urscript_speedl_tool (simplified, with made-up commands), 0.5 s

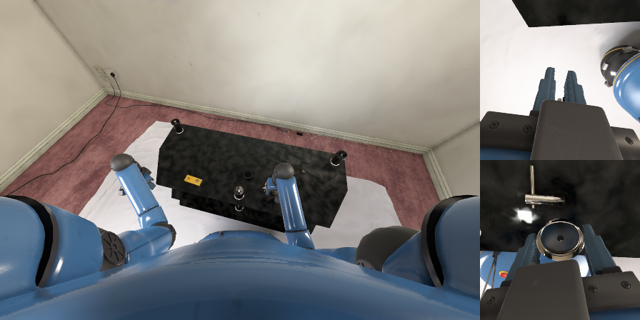R 177 795 295, 0 100 0, 100 0 1, 59. L -450 755 311, 0 100 0, 88 0 -47, 16. Base. Head 0 58. Camera 1318, 0 85 52, 100 0 0

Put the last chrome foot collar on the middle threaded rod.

right: speedl(in_tool([0.061, -0.218, -0.038, 0.00, 0.00, 0.00]), a=5)
right: rq_move(122)
left: speedl(in_tool([0.000, 0.000, 0.000, 0.00, 0.00, 0.00]), a=5)
left: rq_move(212)
set_base([0.000, 0.000, 0.000])
set_head([0.00, 0.00])
